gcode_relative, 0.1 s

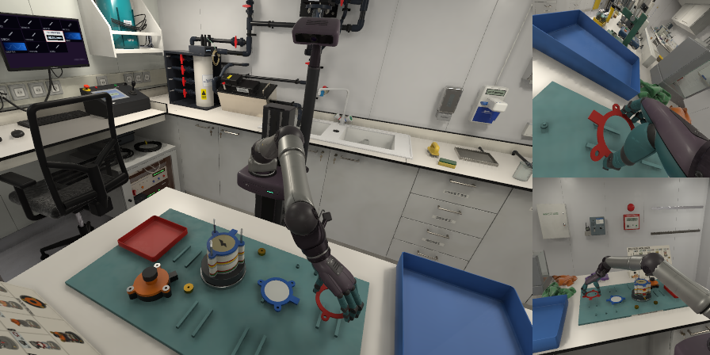R 610 475 89, 1 2 -100, 18 98 2, 84, tips 16 -2 126, 21 97 126, 4 97 126, -12 93 122, -27 94 107. Base. Camera 1087 473 661, -81 -35 -47, -43 90 6

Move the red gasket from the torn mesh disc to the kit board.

G91 G1 X0.5 Y-0.1 Z-10.8 A0.0 B0.0 C0.0 S69.0
